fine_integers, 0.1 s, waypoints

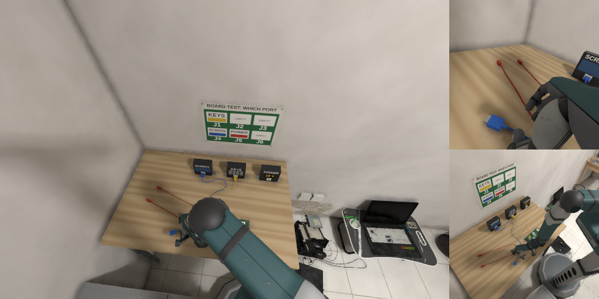R 84 567 37, -37 31 -88, 61 79 2, 22, tips 16 21 106, 17 73 107, 7 43 74. Base. Head 38 51. Camera 1 220 993, 50 39 -77, 61 -79 0
8427,56687,3661,-8513,-25266,-2458,2158,1642,2127,10645,1659,7253,10729,655,4317,7417,0,0,0,6620,8827

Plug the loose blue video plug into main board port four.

5982,58471,1990,-8514,-25469,-2529,2198,1612,2076,10648,1619,7252,10718,656,4319,7429,14,1,-8,6557,8820
